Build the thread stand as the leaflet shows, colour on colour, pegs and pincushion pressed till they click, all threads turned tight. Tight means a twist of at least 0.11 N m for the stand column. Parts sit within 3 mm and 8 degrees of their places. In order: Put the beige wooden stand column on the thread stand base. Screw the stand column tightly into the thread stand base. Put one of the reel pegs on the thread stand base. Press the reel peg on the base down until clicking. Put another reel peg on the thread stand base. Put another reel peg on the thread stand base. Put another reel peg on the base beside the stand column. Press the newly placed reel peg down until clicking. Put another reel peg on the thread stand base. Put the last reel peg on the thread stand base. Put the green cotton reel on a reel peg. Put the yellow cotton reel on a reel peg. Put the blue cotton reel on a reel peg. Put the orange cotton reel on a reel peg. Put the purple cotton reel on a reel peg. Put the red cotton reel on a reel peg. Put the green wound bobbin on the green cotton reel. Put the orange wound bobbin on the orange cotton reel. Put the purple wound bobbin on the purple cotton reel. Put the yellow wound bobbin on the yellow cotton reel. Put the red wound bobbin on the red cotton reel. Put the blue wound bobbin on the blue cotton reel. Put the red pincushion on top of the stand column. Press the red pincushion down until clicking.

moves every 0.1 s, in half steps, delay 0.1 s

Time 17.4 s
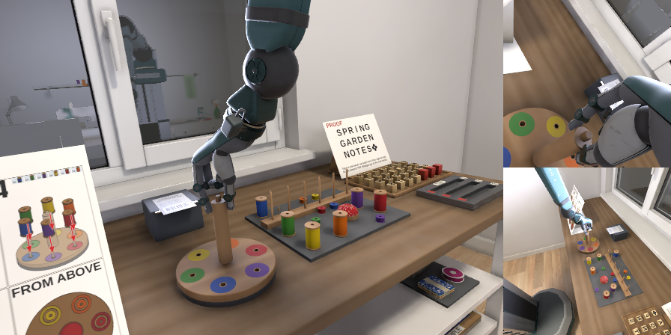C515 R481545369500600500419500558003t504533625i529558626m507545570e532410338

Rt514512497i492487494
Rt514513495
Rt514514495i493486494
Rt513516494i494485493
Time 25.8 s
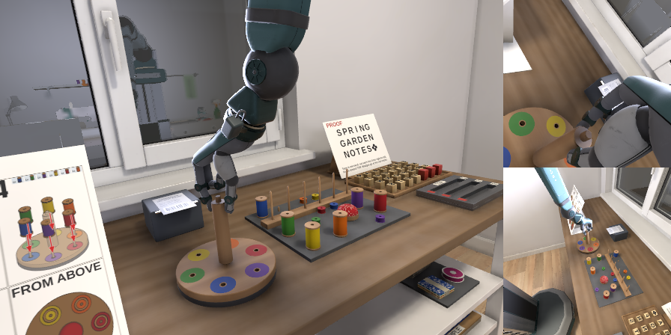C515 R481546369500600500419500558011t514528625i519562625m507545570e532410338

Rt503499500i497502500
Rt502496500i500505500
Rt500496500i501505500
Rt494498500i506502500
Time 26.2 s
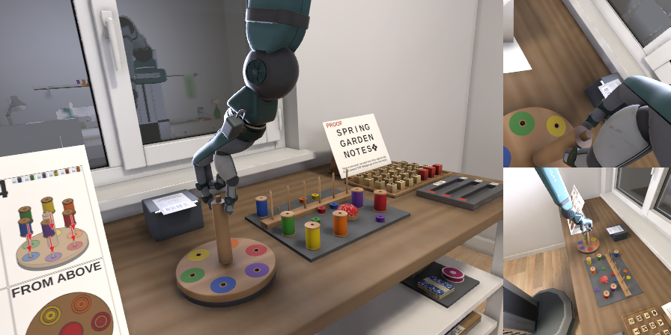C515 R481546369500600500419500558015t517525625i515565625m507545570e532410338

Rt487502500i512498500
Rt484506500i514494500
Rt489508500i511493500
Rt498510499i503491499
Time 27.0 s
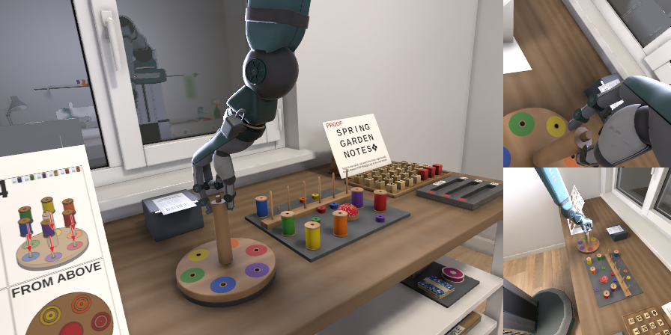C515 R481546369500600500419500558002t503534625i530557626m507545570e532410338

Rt514510497
Rt514512496i493487493
Ri493486493
Rt514515495i493486493
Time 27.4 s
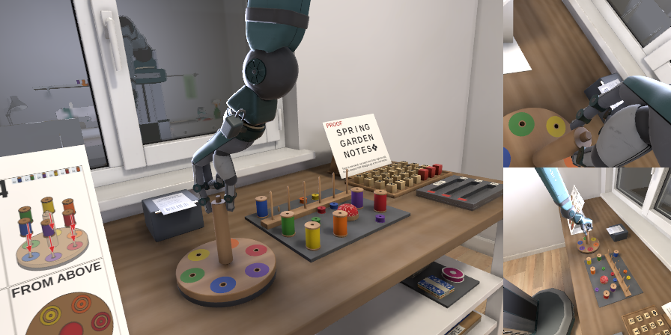C515 R481546369500600500419500558007t507530625i527559625m507545570e532410338

Ri493485494
Rt512518494
hold
Rt504500499i497501500
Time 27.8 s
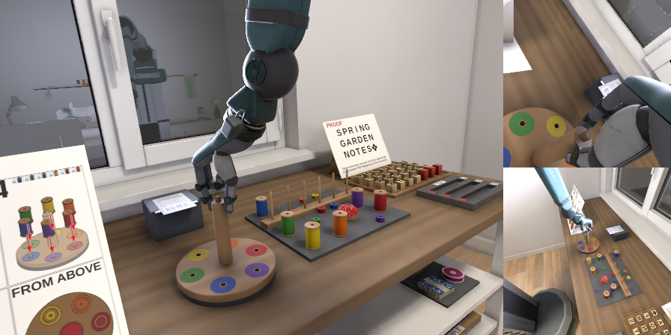C515 R481546369500600500419500558011t515527625i517562625m507545570e532410338

Rt503497499i498504500
Rt501496500i498505500
Rt496498500i503503500
Rt489500500i510500500
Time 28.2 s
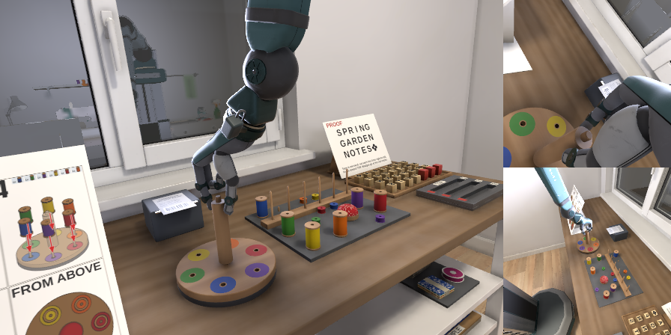C515 R481546368500600500419500558016t518524624i515566626m507545570e532410338

Rt485505500i515496500
Rt486508500i513493500
Rt494509500i506492499
Rt504512499i497488497
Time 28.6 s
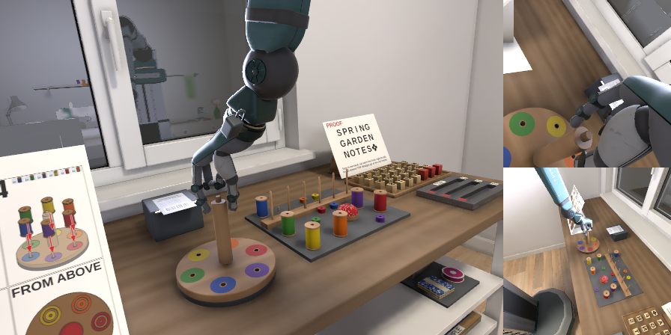C515 R481546368500600500419500558009t501529625i531562626m507545570e532410338

Rt511515498i491484495
Rt514510499
hold
Rt513510498
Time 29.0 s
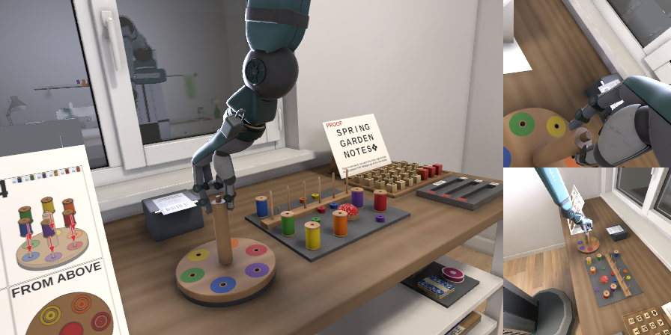C515 R481546368500600500419500558003t504533625i529558626m507545570e532410338

Rt513512496i493487494
Rt513513496i492487494
Rt514514495i492486493
Rt514516495
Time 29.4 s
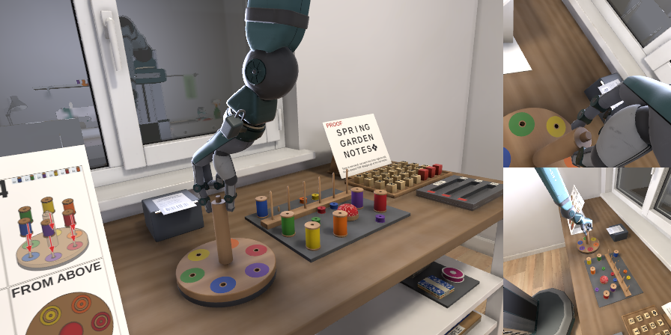C515 R481546369500600500419500558008t508529625i524560626m507545570e532410338

Ri496484494
Rt511519494i497484494
Rt505500499i495501500
Rt503498499i497503500
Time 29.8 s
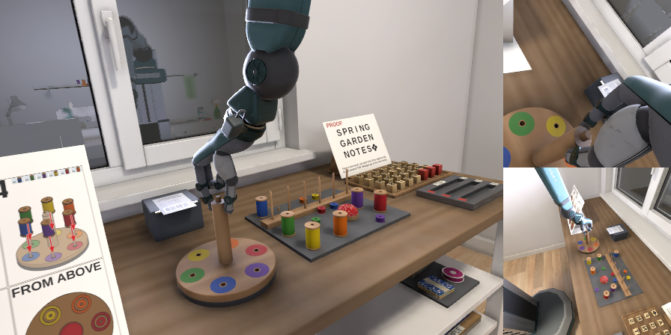C515 R482546369500600500419500558011t516527625i516562626m507545570e532410338

Rt502496500i499505500
R500500500t500497500i502504500
Rt493499500i508502500
Rt486503500i513497500
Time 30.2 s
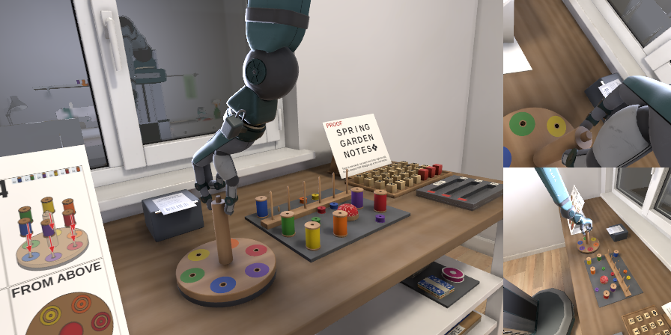C515 R481546368500600500419500558017t517523625i516567626m507545570e532410338

Rt484507500i514493500
Rt490509499i509492499
Rt500511499i501490498
Rt509514498i493486496
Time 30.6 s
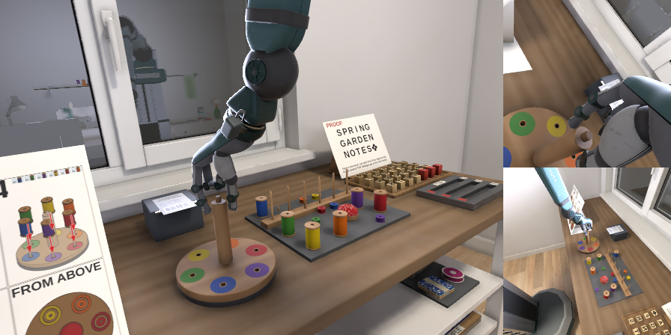C515 R481546368500600500419500558007t501531624i532560625m507545570e531410338

Rt512515498i491484495
Rt514510499i493487496
Ri493488495
Rt514511497i492488494
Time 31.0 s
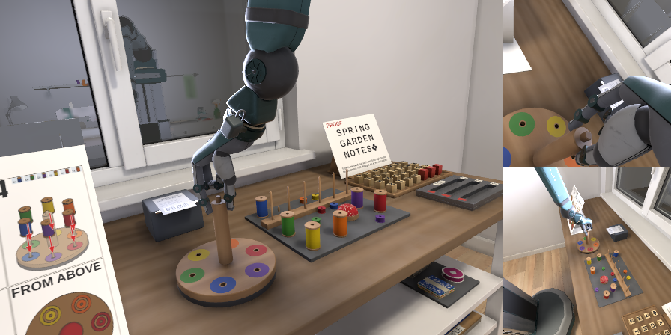C515 R481546369500600500419500558003t504533625i529557626m507545570e532410338

Rt514512497i492487494
Rt514513495i492486493
Rt513514495i494486494
Ri495485494
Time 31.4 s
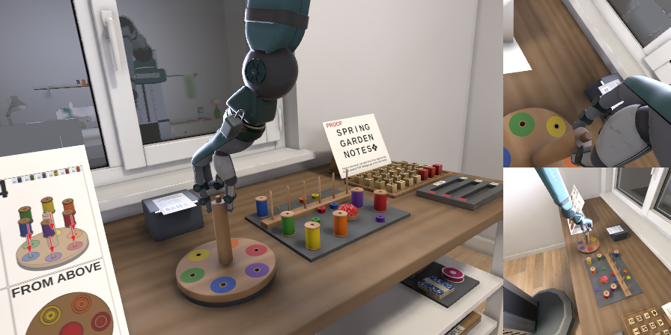C515 R481546369500600500419500558008t510530625i522561626m507545570e532410338

Rt511517494i497484494
hold
Rt503499500i497502500
Rt502496500i499505500
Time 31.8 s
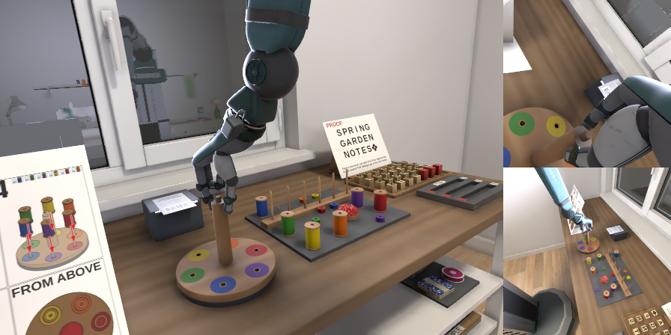C515 R481546369500600500419500558011t517527625i516562625m507545570e532410338

Rt501496500i500505500
Rt496498500i505503500
Rt488501500i511499500
Rt484506500i515494500
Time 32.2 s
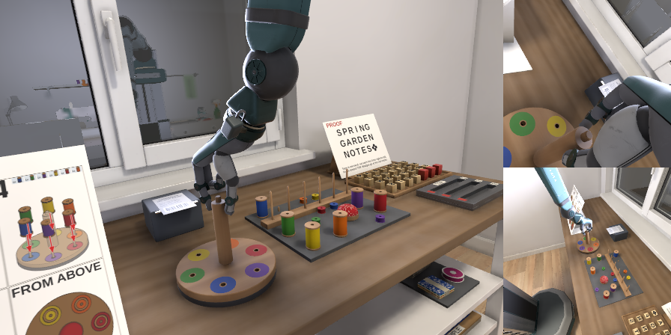C515 R481546368500600500419500558017t515524625i518567626m507545570e531410338

Rt486507500i512493500
Rt496510499i504491499
Rt506513499i495487497
Rt512516498i491484495
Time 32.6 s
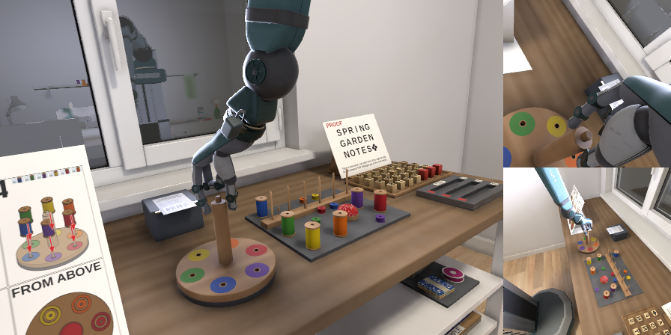C515 R481546368500600500419500558004t501532625i531558625m507545570e531410338

Rt514510499
Rt514510498i493488495
Ri492488494
Rt514511497i492487494
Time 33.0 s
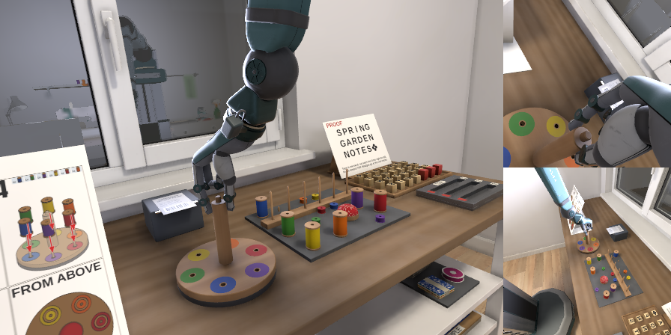C515 R481546369500600500419500558004t505532625i529558626m507545570e532410338

Rt514513496i493486494
Rt514515495i494486494
Ri494485493
Rt513517494
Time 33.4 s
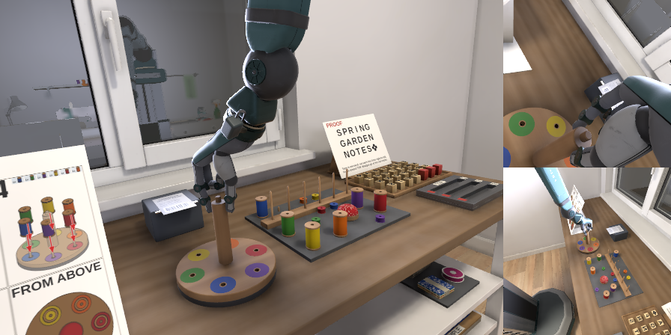C515 R481546369500600500419500558009t510529625i523561626m507545570e532410338

Ri497483494
Rt504500499i496501500
Rt503498499i498503500
Rt502496500i499505500
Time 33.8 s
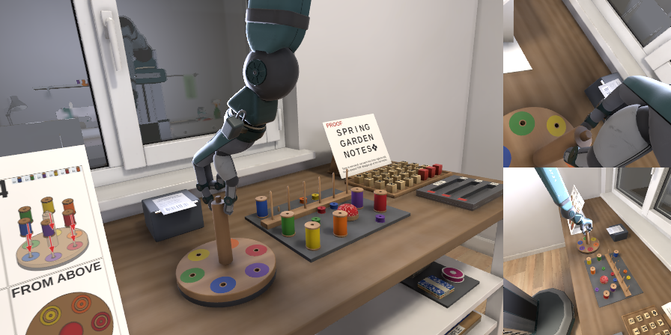C515 R482546369500600500419500558013t517526625i515563626m507545570e532410338

Rt498497500i502503500
Rt491500500i509501500
Rt485504500i514496500
Rt485507500i514493500
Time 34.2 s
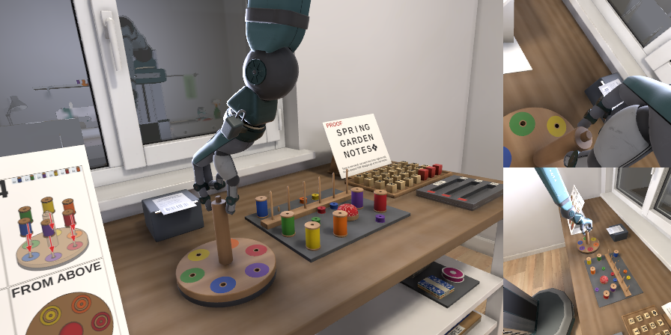C515 R481546368500600500419500558017t512524625i521566626m507545570e531410338

Rt492508500i508492499
Rt502512499i499489498
Rt510515498i492485496
Rt512515497i491484494
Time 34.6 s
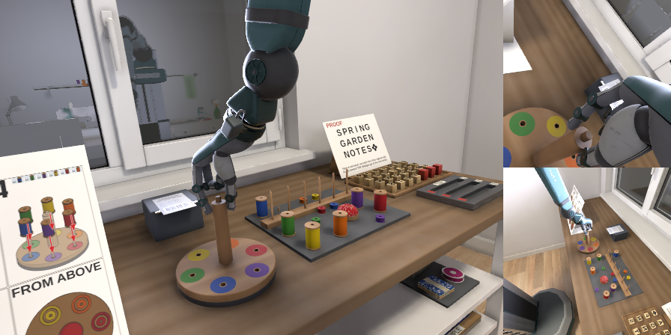C515 R481546368500600500419500558002t502533624i531557625m507545570e532410338

Rt513510498i492488495
Rt514510498
Ri492488494
Rt514512497i493487494
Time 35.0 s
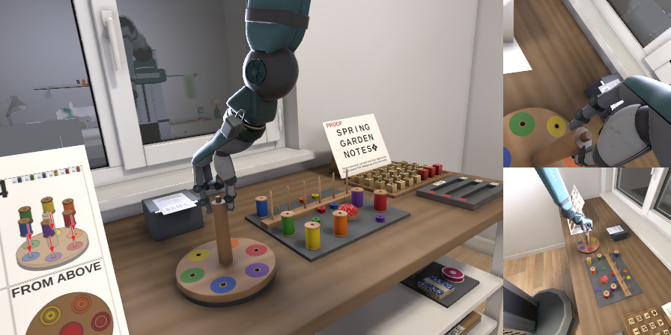C515 R481546369500600500419500558005t505532625i528558626m507545570e531410338

Rt514514496i493486494
Rt514515495i493486494
Rt513517494
Ri496484494
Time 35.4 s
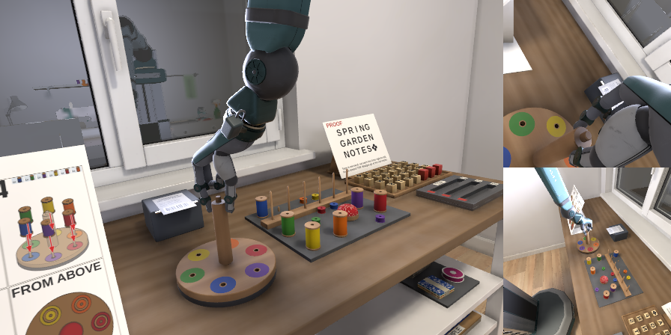C515 R481546369500600500419500558010t511528625i521561626m507545570e532410338

Rt510519494
Rt504499500i496502500
Rt503496500i498505500
Rt500496499i500505499
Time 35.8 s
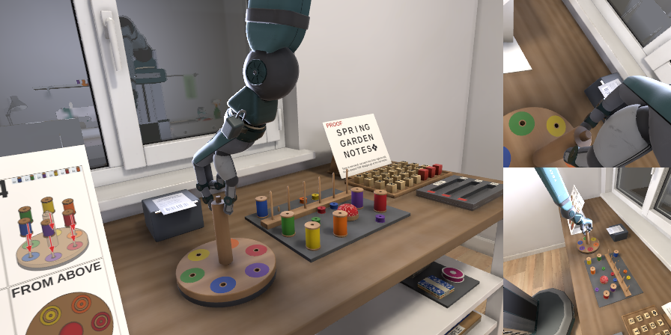C515 R482546369500600500419500558013t517526625i516563626m507545570e532410338

Rt494498499i506503499
Rt487502500i512499500
Rt484506500i514494500
Rt489508500i511492500
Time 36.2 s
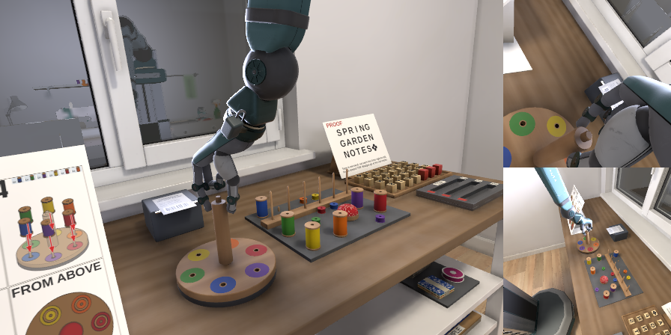C515 R481546368500600500419500558016t508524625i525566625m507545570e531410338

Rt498510499i503490499
Rt508514499i495487497
Rt512516498i491484495
Rt514510499i492487496
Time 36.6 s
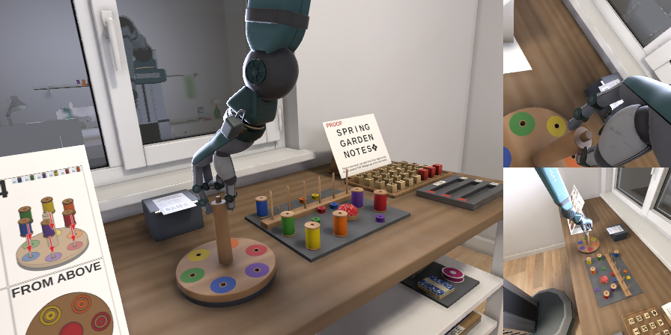C515 R481546369500600500419500558002t503534624i530557625m507545570e532410338

Ri492488495
Rt513509497
Ri492487494
Rt513512496i493487494
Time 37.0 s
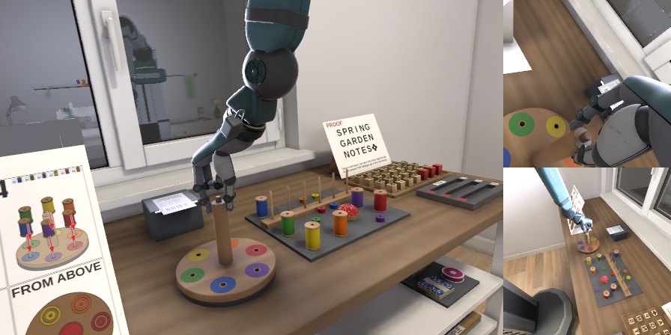C515 R481546369500600500419500558004t506532625i527558626m507545570e532410338

Rt513514495i493486493
Rt513516495
Rt512517494i496484494
hold
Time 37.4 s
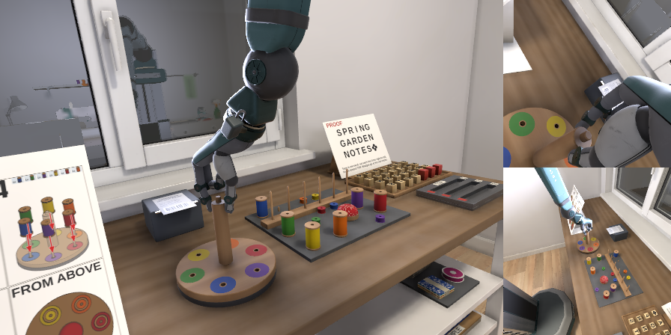C515 R481546369500600500419500558010t512528625i520562625m507545570e532410338

Rt504500500i496501500
Rt503497500i498504500
Rt501496500i498505500
Rt497497499i504503499
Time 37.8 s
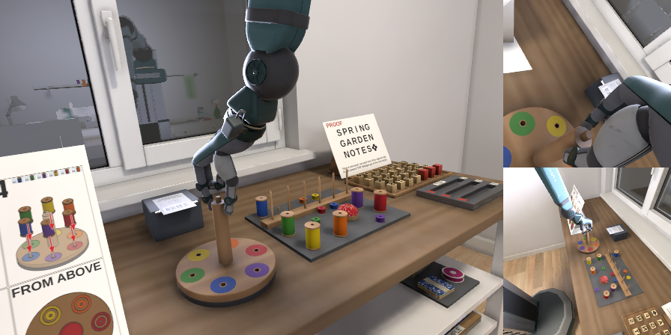C515 R481546368500600500419500558015t517525625i515565626m507545570e532410338

Rt489500500i510500500
Rt485505500i515495500
Rt486508500i513493500
Rt494509499i506491499
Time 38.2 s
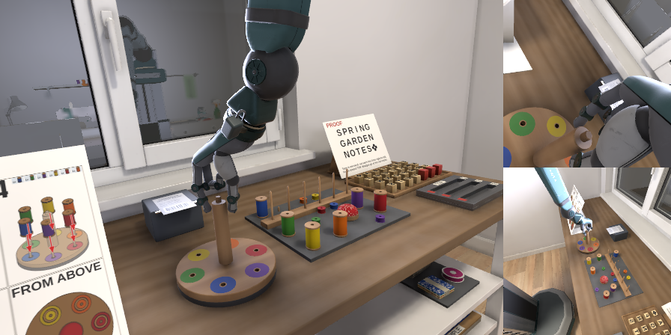C515 R481546368500600500419500558013t505526625i528564626m507545570e531410338

Rt504512499i497488498
Rt511515498i491485495
Rt514510499i492487496
hold
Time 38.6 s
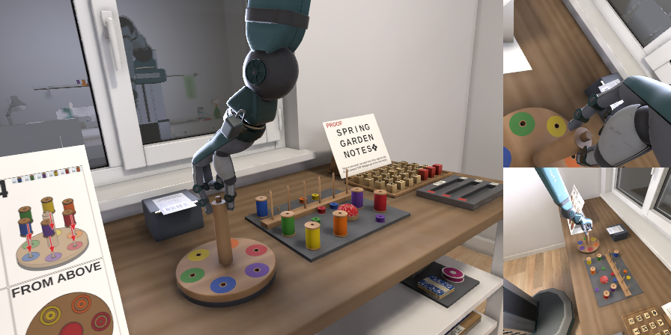C515 R481546368500600500419500558002t503534624i529557625m507545570e532410338

Rt513510498i493487495
R500502500t513512497i492487494
Rt514513496i492487493
Rt514515495i493486493
